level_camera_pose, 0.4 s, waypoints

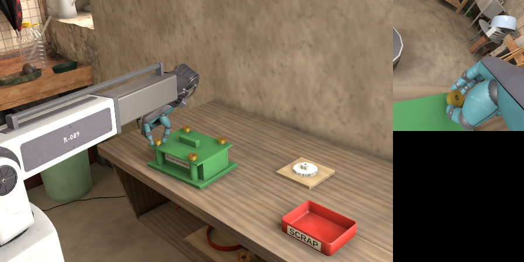R -176 636 1321, 1 100 1, -100 1 -4, 22, tips 15 28 121, 24 65 123, 7 65 122, -8 29 64, -17 31 56. Base. Camera 743, -3 42 91, 100 7 0
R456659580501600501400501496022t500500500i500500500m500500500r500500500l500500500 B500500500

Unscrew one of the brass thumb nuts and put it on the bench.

R452654584500600500403500526007t501514496i498491498m499495498r500500499
